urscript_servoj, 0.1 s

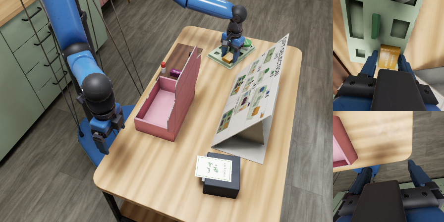R joints 42 2 114 0 -115 -42, 342 -450 166, 0 0 -100, 0 -100 0, 94. L joints 2 25 57 0 -82 65, 576 229 30, 0 0 -100, 92 -39 0, 53. Torso joints 845. Base. Camera 694 -829 880, -25 58 -77, 93 37 -2
servoj([0.7289, 0.0295, 1.9816, -0.0002, -2.0090, -0.7290]) # right
rq_move(0) # right
servoj([0.0279, 0.4370, 0.9887, 0.0010, -1.4267, 1.1378]) # left
rq_move(111) # left
set_torso([0.845])
set_base([0.000, 0.000, 0.0000])

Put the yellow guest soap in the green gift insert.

servoj([0.0279, 0.4359, 0.9961, 0.0012, -1.4332, 1.1375]) # left
rq_move(97) # left
set_base([0.000, 0.000, -0.0001])
